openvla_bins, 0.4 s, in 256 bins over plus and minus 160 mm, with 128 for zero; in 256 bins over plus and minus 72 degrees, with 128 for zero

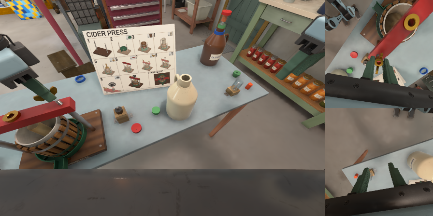R 347 -97 305, 0 56 83, -95 25 -17, 46. L -306 -37 298, 0 55 83, -78 -52 34, 20. Base. Head 0 56. Camera 1249, 0 -56 -83

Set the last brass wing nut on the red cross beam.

128 128 128 128 128 128 107 129 129 130 128 128 128 0 128 128 128 128 128
